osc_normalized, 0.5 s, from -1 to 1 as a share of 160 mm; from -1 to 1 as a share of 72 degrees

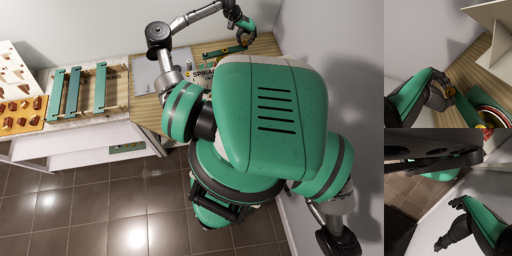R 36 -255 785, -67 -58 -46, 40 23 -89, 96, tips 15 -12 123, 21 106 124, 4 106 125, -13 107 122, -28 104 102. L 571 169 1037, 1 0 -100, -40 92 0, 22, tips 16 -28 124, 24 -66 125, 6 -66 125, -10 -43 56, -22 -42 51. Base. Camera -212 14 1778, 33 24 -91, 43 -90 -8

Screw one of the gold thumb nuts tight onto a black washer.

[0.000, 0.000, 0.000, 0.000, 0.000, 0.000, -1.00, 0.000, 0.000, 0.000, 0.000, 0.000, 0.000, 0.000, 0.000, 0.000, 0.000, 0.000, 0.000, 0.000, 0.000, 0.000, 0.007, 0.001, -0.001, -0.004, 0.000, -0.555, 0.85, -0.005, -0.019, -0.007, -0.005, 0.011, 0.000, 0.006, 0.007, -0.006, 0.000, 0.000, 0.000, 0.000, 0.000, 0.000, 0.000, 0.000, 0.000]
